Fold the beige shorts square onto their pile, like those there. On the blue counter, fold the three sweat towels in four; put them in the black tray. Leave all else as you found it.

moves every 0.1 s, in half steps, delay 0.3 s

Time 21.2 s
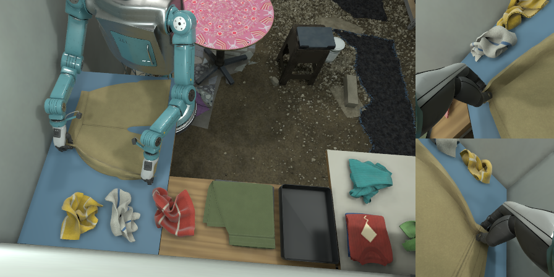C566 R340798375500600499481499402002t515534625i521551626m501552626e341761471 L439798338499600499515501599000t517458622i516442625m504445625e478760426

R471500490 L472500492 B492511499
R474500491 L476502491 B493510500
R478500492 L478500490 B494509500
R482500494 L482500494 B494508500
R485500495 L485500495 B495506500
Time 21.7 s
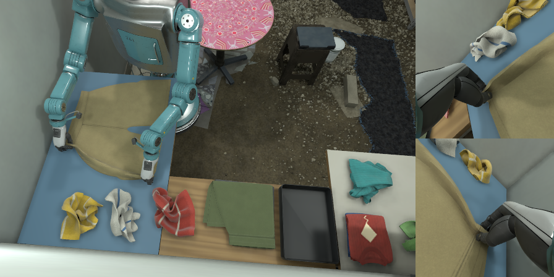C566 R339798375500600500481500402002t515534625i521551626m501552626e346758471 L439798338499600499515501599000t517458622i516442625m504445625e479756425

R489500498 L489500498 B497504500
L494500499
R498502498
hold
L500500500
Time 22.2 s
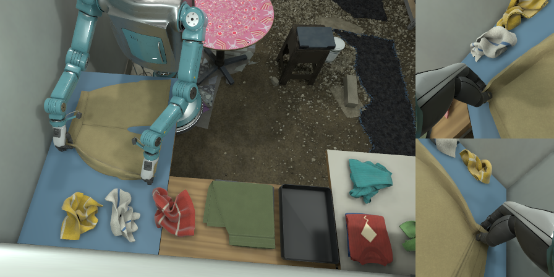C566 R339798375500600499481499402002t515534625i521551626m501552626e348756471 L439798338499600499515501599000t517458622i516442625m504445625e479754425

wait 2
R498500500
R496500501 L496500501 B500502500
R490500500 L490500500 B499504500
R484500501 L484500501 B498507500
R478500503 L478500503 B497510500
R474500502 L474500502 B497512500
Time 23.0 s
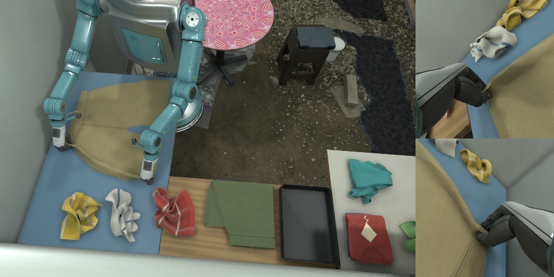C566 R339798375500600499481499402002t515534625i521551626m501552626e349756471 L438798338499600499515501599000t517458622i516442625m504445625e479754425

R472500502 L472500502 B497513500
R470500502 L470500502 B497514500
R468500503 L468500503 B496514500
R470500502 L469500500 B496513500
R472500502 L472500502 B497511500
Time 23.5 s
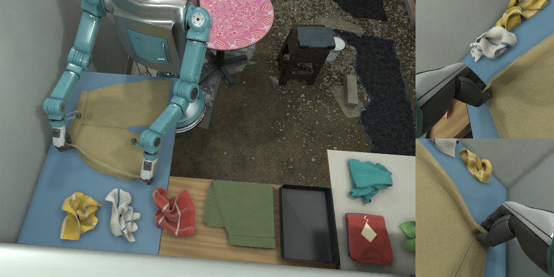C566 R339798375500600499481499402002t515534625i521551626m501552626e353754471 L438798338499600499515501599000t517458622i516442625m504445625e481752424

R478500501 L476500503 B498510500
R482502502 L482500502 B498508500
R488500503 L490500500 B499505500
L494500501
hold
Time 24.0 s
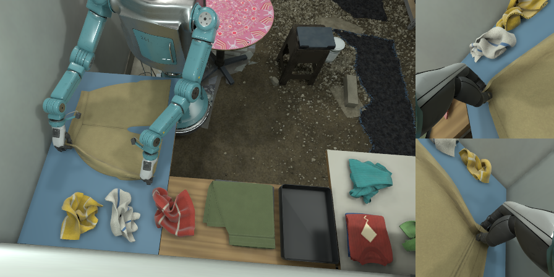C566 R339798375500600499481499402002t515534625i521551626m501552626e357752470 L438798338500600499515501599000t517458622i516442625m504445625e483749423

hold
R500500500
hold
hold
hold
R500494502498500500500 L501490504498500500500
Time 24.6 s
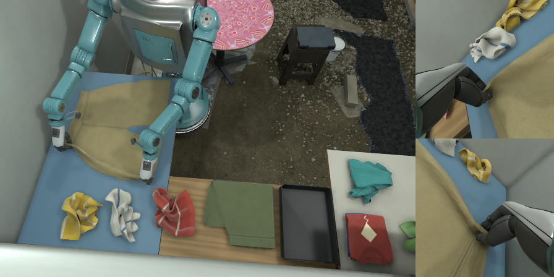C566 R338798375500600499481499402002t515534625i521551626m501552626e357752470 L438798338499600499515501599000t517458622i516442625m504445625e483749423

R499486504494502501500 L504478507494500501500
R500476508492502502500 L505466515492500502500
R500472510490502502500 L509456521490500500500e530528514
R500472510488502503500 L507452523488500501500e539524508
R500472510488502503500 L507452525490500500500e542518503
R500472510490502502500 L506454527490500502500e539512500
